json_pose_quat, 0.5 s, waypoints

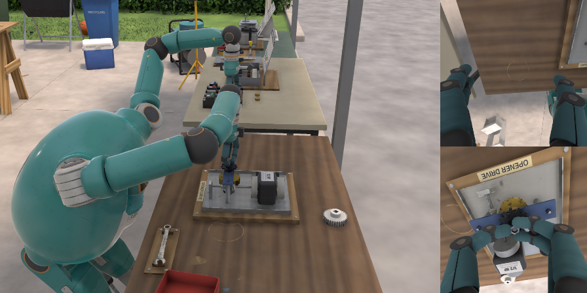R 408 156 128, -1 0 -100, 7 100 0, 1, tips 0 -12 129, 12 6 130, -12 7 130. L 349 498 237, 0 0 -100, 0 -100 0, 126, tips 0 75 145, 12 -74 147, -12 -74 147. Base. Camera 651 -1141 829, -19 88 -44, 98 21 0
{"right": {"position": [0.408, 0.156, 0.128], "rotation": [0.004, -0.035, -0.999, 0.000], "gripper": 0.001, "thumb": [0.000, -0.012, 0.129], "index": [0.012, 0.006, 0.130], "middle": [-0.012, 0.007, 0.130]}, "left": {"position": [0.349, 0.498, 0.237], "rotation": [0.000, -1.000, 0.000, 0.000], "gripper": 0.126, "thumb": [0.000, 0.075, 0.145], "index": [0.012, -0.074, 0.147], "middle": [-0.012, -0.074, 0.147]}, "base": [0.000, 0.000, 0.000]}

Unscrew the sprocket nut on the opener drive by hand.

{"right": {"position": [0.410, 0.158, 0.128], "rotation": [0.003, 0.498, -0.867, 0.002], "gripper": 0.000, "thumb": [0.000, -0.007, 0.127], "index": [0.012, 0.003, 0.129], "middle": [-0.012, 0.003, 0.128]}}
